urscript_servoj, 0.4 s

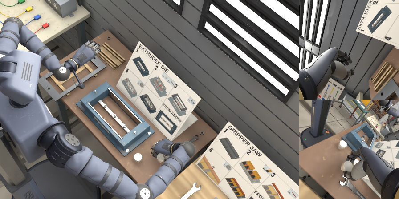R joints 41 60 -55 77 108 -82 -102, 451 -350 905, 0 0 -100, -29 96 0, 31, tips 15 20 125, 24 66 126, 6 66 125, -10 42 56, -22 41 51. L joints 60 53 -101 129 -34 -92 76, 520 235 1051, 71 41 -58, -69 26 -67, 20, tips 15 -29 124, 21 -64 125, 4 -64 125, -12 -65 121, -28 -66 109. Torso joints 801. Base. Camera -118 -780 2677, 36 34 -87, 76 -65 6
servoj([0.7206, 1.0440, -0.9607, 1.3354, 1.8815, -1.4295, -1.7868]) # right
rq_move(172) # right
set_thumb([0.015, 0.020, 0.125]) # right
set_index([0.024, 0.066, 0.126]) # right
set_middle([0.006, 0.066, 0.125]) # right
set_ring([-0.010, 0.042, 0.056]) # right
set_little([-0.022, 0.041, 0.051]) # right
servoj([1.0439, 0.9198, -1.7678, 2.2489, -0.5906, -1.6002, 1.3184]) # left
rq_move(201) # left
set_thumb([0.015, -0.029, 0.124]) # left
set_index([0.021, -0.064, 0.125]) # left
set_middle([0.004, -0.064, 0.125]) # left
set_ring([-0.012, -0.065, 0.121]) # left
set_little([-0.028, -0.066, 0.109]) # left
set_torso([0.801])
set_base([0.000, 0.000, 0.0000])

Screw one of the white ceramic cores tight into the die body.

servoj([0.8176, 1.1137, -0.9542, 1.4997, 1.9326, -1.4960, -1.6503]) # right
rq_move(212) # right
set_thumb([0.016, 0.034, 0.122]) # right
set_index([0.023, 0.059, 0.124]) # right
set_middle([0.006, 0.060, 0.123]) # right
set_ring([-0.011, 0.042, 0.056]) # right
set_little([-0.022, 0.042, 0.051]) # right
servoj([1.0454, 0.9211, -1.7668, 2.2501, -0.5884, -1.5992, 1.3177]) # left
rq_move(202) # left
set_torso([0.800])
set_base([0.000, 0.000, 0.0003])
